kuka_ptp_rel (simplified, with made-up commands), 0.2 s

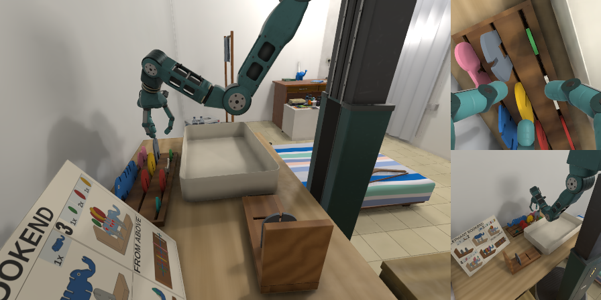R joints -5 23 99 -28 -92 -143, 538 -11 154, 0 0 -100, -75 66 0, 44, tips 0 -30 153, 27 15 152, -26 15 152. Torso joints 720. Base. Camera 230 681 404, 8 -90 -42, -100 -7 -2

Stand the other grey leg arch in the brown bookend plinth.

PTP_REL {A1 2.84, A2 4.13, A3 -7.90, A4 -0.96, A5 2.49, A6 3.56}
GRIP(44.1)
